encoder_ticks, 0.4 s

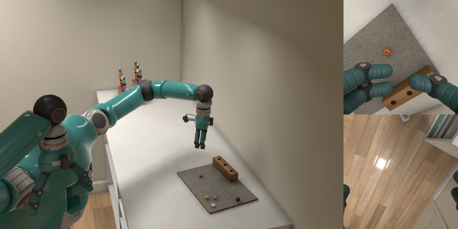R joints 170 100 -91 121 140 -116 4, 278 -283 1166, -1 0 -100, 47 88 0, 126, tips 0 -75 146, 12 74 147, -12 74 147. L joints 64 96 -25 98 -82 100 116, 464 449 943, -1 -1 -100, -4 100 -1, 17, tips 0 18 129, 12 -17 131, -12 -17 130. Torso joints 392. Base. Camera 779 -966 1772, -27 86 -43, 95 30 0
3980,3182,1017,3425,3641,730,2094,126,0,-75,146,12,74,147,-12,74,147,2781,3136,1760,3162,1118,3191,3372,17,0,18,129,12,-17,131,-12,-17,130,392,0,0,2048

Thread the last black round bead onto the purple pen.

3979,3182,1017,3424,3641,730,2094,126,0,-75,146,12,74,147,-12,74,147,2961,2924,1626,3039,985,3234,3446,18,0,18,129,12,-17,131,-12,-17,131,392,0,0,2048
